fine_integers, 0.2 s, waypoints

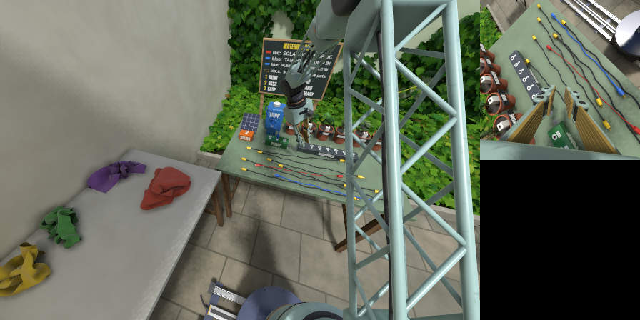R 854 106 182, 6 -40 -91, -69 65 -33, 27. Base. Camera 56 235 782, 65 22 -73, 31 -95 0
85413,10639,18223,11209,-27583,6146,2669,0,0,0

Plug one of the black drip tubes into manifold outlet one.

85148,5706,17523,12487,-25795,6534,2670,7,-17,1
